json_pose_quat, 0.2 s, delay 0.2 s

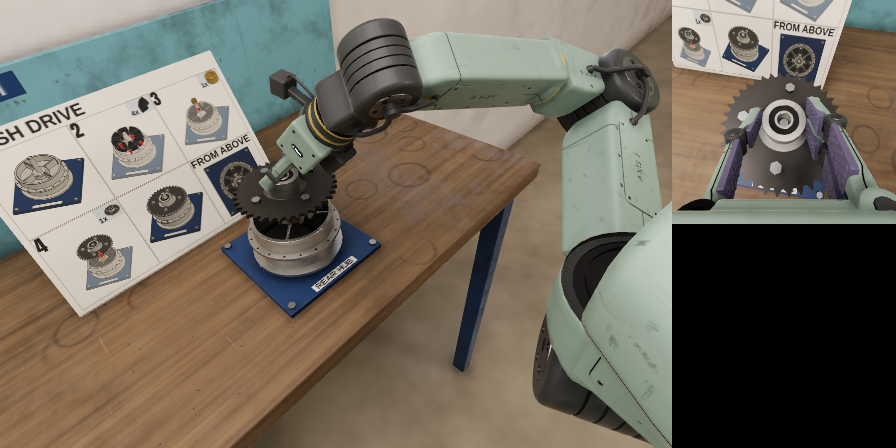R 647 134 174, 66 26 -71, 38 -92 2, 49. Base. Camera 184 275 492, 67 -31 -67, -50 -86 -10
{"arm": {"position": [0.647, 0.134, 0.174], "rotation": [0.067, -0.905, -0.183, -0.378], "gripper": 0.049}, "base": [0.000, 0.000, 0.000]}

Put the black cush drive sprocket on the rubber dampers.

{"arm": {"position": [0.645, 0.133, 0.149], "rotation": [0.067, -0.904, -0.183, -0.380], "gripper": 0.036}}
